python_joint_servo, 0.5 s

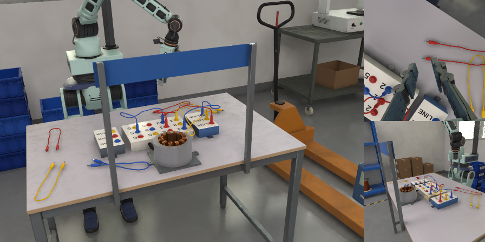R joints -12 45 44 100 -31 66 20, 344 297 996, -19 -20 -96, -75 66 1, 30. Torso joints 451. Base. Camera 1983 -203 1546, -86 31 -41, 35 94 -3
arm.servo_j([-0.215, 0.788, 0.762, 1.739, -0.539, 1.149, 0.349])
arm.gripper.move(0.030)
torso.move(0.451)
base.move(0.000, 0.000, 0.000)

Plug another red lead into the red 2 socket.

arm.servo_j([-0.467, 0.972, 0.728, 1.561, -0.669, 1.461, 0.117])
